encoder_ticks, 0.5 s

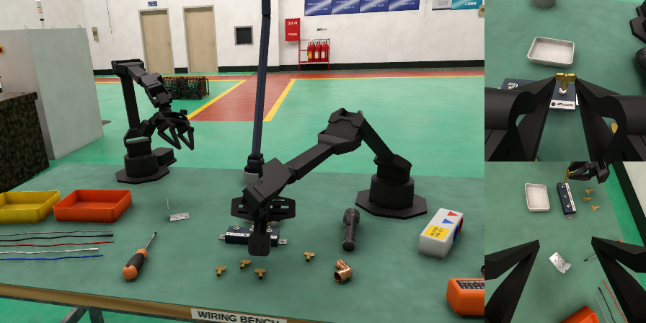R joints 53 -9 110 11 39 133, 306 -108 1069, 29 58 -76, 95 -5 32, 66. L joints 28 50 52 33 118 44, 398 180 935, -77 -13 -62, -19 98 2, 24. Camera 1225 464 1391, -87 -37 -33, -37 93 -5
2646,1949,3301,2175,2494,3565,66,2365,2618,2643,2425,3396,2554,24

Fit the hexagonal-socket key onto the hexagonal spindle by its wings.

2646,1949,3301,2175,2494,3565,66,2374,2618,2648,2412,3389,2549,14
